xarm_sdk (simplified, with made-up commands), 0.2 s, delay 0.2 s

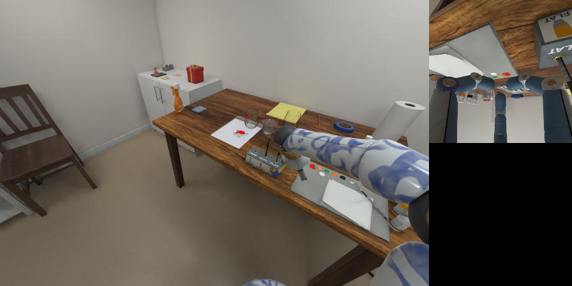R 574 53 103, 47 -37 -80, 85 44 30, 21, tips 0 -18 133, 16 9 133, -16 9 133. Base. Camera 19 186 580, 72 32 -61, 40 -91 0
arm.set_servo_cartesian([573.9, 53.1, 103.5, 159.7, 31.4, 106.2])
arm.set_gripper_position(126)
arm.move_thumb(0.0, -18.5, 132.6)
arm.move_index(15.9, 9.3, 132.7)
arm.move_middle(-16.1, 9.3, 132.8)
base.move(0.0, 0.0, 0.0)

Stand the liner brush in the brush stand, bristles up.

arm.set_servo_cartesian([589.3, -28.4, 95.4, 161.3, 21.0, 84.0])
arm.set_gripper_position(125)
arm.move_thumb(0.0, -18.6, 132.7)
arm.move_index(15.7, 9.1, 132.8)
arm.move_middle(-16.2, 9.4, 132.7)
